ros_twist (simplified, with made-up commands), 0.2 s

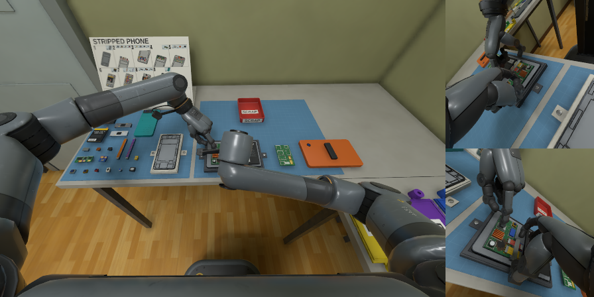R 483 -30 836, 1 0 -100, 99 -13 1, 33, tips 18 12 110, 27 80 111, 6 44 75, -13 40 66. L 557 83 839, 2 3 -100, 38 92 3, 0, tips 35 -77 95, 30 -112 120, 6 -40 65, -13 -38 59. Base. Head 0 52. Camera 124 0 1337, 62 0 -78, -1 -100 0

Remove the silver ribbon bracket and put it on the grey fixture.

right_twist: {linear: {x: -0.002, y: 0.007, z: -0.009}, angular: {x: -0.01, y: 0.00, z: -0.03}}
right_gripper: {position: 0.034}
right_thumb: {thumb_x: 0.000, thumb_y: 0.000, thumb_z: 0.000}
right_index: {index_x: 0.000, index_y: 0.000, index_z: 0.000}
right_middle: {middle_x: 0.000, middle_y: 0.000, middle_z: 0.000}
right_ring: {ring_x: 0.000, ring_y: 0.000, ring_z: 0.000}
left_twist: {linear: {x: 0.000, y: 0.000, z: 0.000}, angular: {x: 0.00, y: 0.00, z: 0.00}}
left_gripper: {position: 0.000}
left_thumb: {thumb_x: 0.000, thumb_y: 0.000, thumb_z: 0.000}
left_index: {index_x: 0.000, index_y: 0.005, index_z: 0.000}
left_middle: {middle_x: 0.000, middle_y: 0.000, middle_z: 0.000}
left_ring: {ring_x: 0.000, ring_y: 0.000, ring_z: 0.000}
cmd_vel: {linear: {x: 0.000, y: 0.000}, angular: {z: 0.00}}
head: {pan: 0.00, tilt: 0.00}
